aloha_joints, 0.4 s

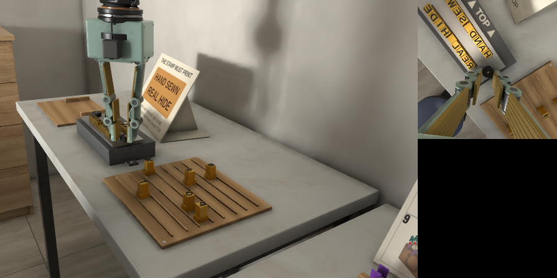R joints -19 46 104 0 30 -29, 760 245 69, 0 0 -100, 73 -68 0, 25. Torso joints 148. Camera 450 -512 369, 55 75 -36, 82 -57 6
[-0.323, 0.796, 1.820, 0.002, 0.527, -0.501, 0.14, 0.148]

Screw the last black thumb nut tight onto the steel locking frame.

[-0.323, 0.796, 1.820, 0.002, 0.527, -0.501, 0.23, 0.148]
